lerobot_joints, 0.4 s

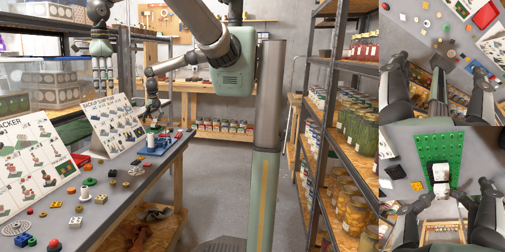R joints 84 42 -106 66 -76 -7 116, 600 -426 76, -1 -22 -98, 100 -1 0, 25, tips 0 -22 144, 23 79 145, 0 21 146, -23 79 145. L joints 154 53 -142 108 -84 33 -108, 464 387 398, 0 -1 -100, 54 -84 0, 126, tips 0 76 145, 23 -74 147, 0 -74 147, -23 -74 147. Torso joints 817. Base. Camera -94 1280 502, 25 -93 -25, -96 -26 1
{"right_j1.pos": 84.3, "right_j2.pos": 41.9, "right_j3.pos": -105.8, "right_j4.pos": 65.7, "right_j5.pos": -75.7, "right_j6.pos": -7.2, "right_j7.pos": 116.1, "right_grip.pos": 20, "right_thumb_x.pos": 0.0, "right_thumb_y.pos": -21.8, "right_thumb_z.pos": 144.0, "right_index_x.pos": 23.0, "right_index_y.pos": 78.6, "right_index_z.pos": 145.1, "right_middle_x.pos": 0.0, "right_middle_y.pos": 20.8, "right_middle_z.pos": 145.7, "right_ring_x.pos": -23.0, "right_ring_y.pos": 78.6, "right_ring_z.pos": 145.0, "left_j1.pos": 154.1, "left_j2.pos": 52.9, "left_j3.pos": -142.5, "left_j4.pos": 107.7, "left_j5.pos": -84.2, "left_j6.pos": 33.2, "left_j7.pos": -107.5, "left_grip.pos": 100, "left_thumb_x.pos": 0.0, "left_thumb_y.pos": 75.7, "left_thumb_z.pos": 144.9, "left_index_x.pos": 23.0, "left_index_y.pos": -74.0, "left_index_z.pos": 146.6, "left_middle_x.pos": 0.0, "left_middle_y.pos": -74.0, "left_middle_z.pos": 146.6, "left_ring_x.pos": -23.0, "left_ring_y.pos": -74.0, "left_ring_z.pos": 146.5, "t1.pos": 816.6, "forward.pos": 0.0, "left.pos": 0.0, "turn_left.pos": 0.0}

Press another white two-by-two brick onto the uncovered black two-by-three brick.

{"right_j1.pos": 82.6, "right_j2.pos": 41.0, "right_j3.pos": -106.0, "right_j4.pos": 64.0, "right_j5.pos": -74.0, "right_j6.pos": -7.4, "right_j7.pos": 115.5, "right_grip.pos": 8, "right_thumb_x.pos": 0.0, "right_thumb_y.pos": 2.9, "right_thumb_z.pos": 133.0, "right_index_x.pos": 23.0, "right_index_y.pos": 78.2, "right_index_z.pos": 145.2, "right_middle_x.pos": 0.0, "right_middle_y.pos": -15.7, "right_middle_z.pos": 126.7, "right_ring_x.pos": -23.0, "right_ring_y.pos": 78.5, "right_ring_z.pos": 145.1, "left_j1.pos": 154.1, "left_j2.pos": 52.9, "left_j3.pos": -142.5, "left_j4.pos": 107.7, "left_j5.pos": -84.3, "left_j6.pos": 33.2, "left_j7.pos": -107.5, "left_grip.pos": 100, "left_thumb_x.pos": 0.0, "left_thumb_y.pos": 75.7, "left_thumb_z.pos": 144.9, "left_index_x.pos": 23.0, "left_index_y.pos": -74.0, "left_index_z.pos": 146.6, "left_middle_x.pos": 0.0, "left_middle_y.pos": -74.0, "left_middle_z.pos": 146.5, "left_ring_x.pos": -23.0, "left_ring_y.pos": -74.1, "left_ring_z.pos": 146.5, "t1.pos": 816.6, "forward.pos": 0.0, "left.pos": -0.1, "turn_left.pos": 0.0}
